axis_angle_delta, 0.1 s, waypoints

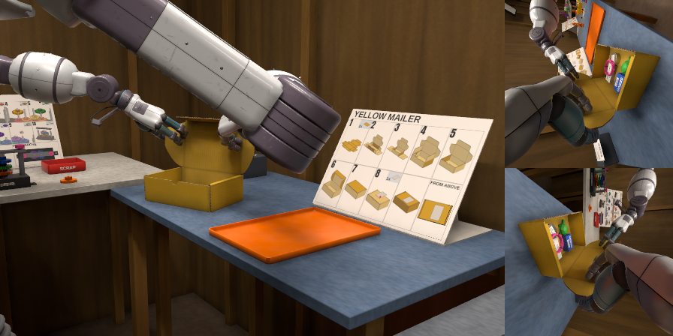R 723 -147 165, 78 13 -61, -15 99 1, 44, tips 21 24 154, 30 88 155, 6 88 155. L 720 128 167, 78 -11 -62, 13 99 -1, 44, tips 21 -24 153, 30 -88 154, 5 -88 154. Base. Camera -427 -907 362, 83 53 -19, 54 -84 0

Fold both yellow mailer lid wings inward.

right position: -0.9 1.1 0.2; rotation: -0.05 0.02 -1.00 7.3; gripper: 2.6; thumb: 0.1 0.8 -0.1; middle: 0.0 0.0 -0.1
left position: -0.6 -0.9 0.2; rotation: 0.07 -0.04 1.00 7.7; gripper: 2.6; thumb: 0.1 -0.7 -0.1; index: 0.0 0.0 0.0; middle: 0.1 -0.1 0.0
base: 0.0 0.0 0.0
